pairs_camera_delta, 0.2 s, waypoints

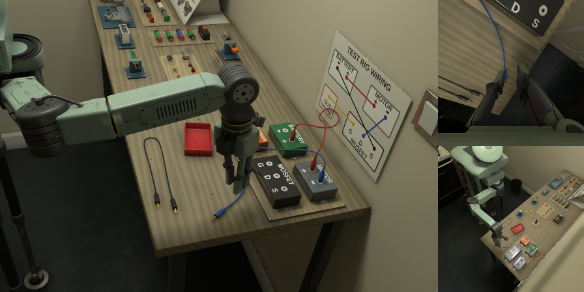R 38 76 1029, 1 79 61, 74 40 -54, 21. Base. Camera 811, 9 -76 -64

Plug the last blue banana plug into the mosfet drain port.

position x=-21 y=+26 z=+14 rotation rx=-2.9 ry=-7.2 rz=+5.9 | base forward=+0 left=+0 turn_left=+0.0
